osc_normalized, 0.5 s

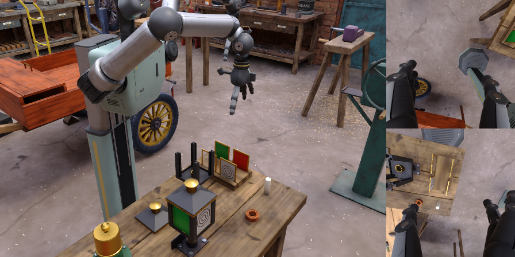R 507 63 327, 0 0 -100, 0 100 0, 126, tips 0 -76 145, 23 102 129, 0 74 147, -23 102 129. L 331 451 396, 0 0 -100, 0 -100 0, 126, tips 0 76 145, 23 -74 147, 0 -74 147, -23 -74 147. Base. Camera 848 -1053 870, -38 78 -50, 90 43 -1

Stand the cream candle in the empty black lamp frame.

[0.164, -0.097, -0.199, 0.016, 0.002, -0.063, -0.67, 0.000, 0.090, 0.002, 0.000, 0.000, 0.000, 0.000, -0.092, 0.002, 0.000, 0.000, 0.000, 0.000, 0.005, -0.002, 0.000, 0.000, 0.000, -1.00, 0.000, 0.000, 0.000, 0.000, 0.000, 0.000, 0.000, 0.000, 0.000, 0.000, 0.000, 0.000, 0.000, 0.000, 0.000]
